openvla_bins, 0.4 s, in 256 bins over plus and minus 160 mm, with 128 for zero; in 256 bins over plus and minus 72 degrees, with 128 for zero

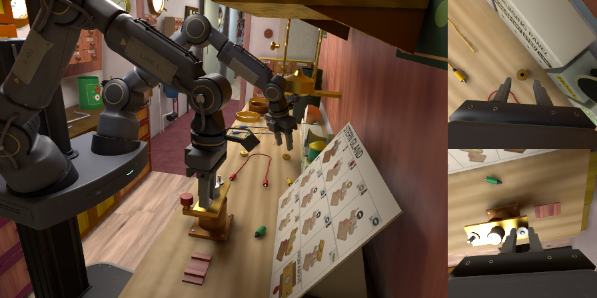R -36 104 631, -5 92 38, -30 35 -89, 23. L 222 -17 1088, 24 81 53, 53 34 -77, 45. Base. Camera 453, 4 -92 -38

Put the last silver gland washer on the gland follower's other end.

128 135 131 128 128 128 44 128 128 128 128 128 128 105 128 128 128
